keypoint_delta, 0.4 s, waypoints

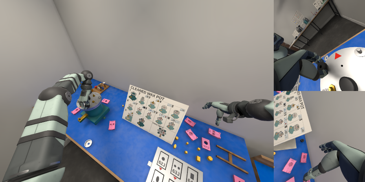R 395 425 274, 1 100 -1, -8 1 100, 81, tips 13 -10 103, 18 89 104, 3 90 105, -11 90 102. L -344 494 398, 0 100 -1, 15 1 99, 23, tips 13 -22 105, 20 -56 105, 5 -58 105, -9 -36 46. Base. Camera 1501, 0 67 74, 100 0 0

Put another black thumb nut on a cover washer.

R499500500 L501500500499500505498500496t500502500i500498500m500498500r500501501 B500500500
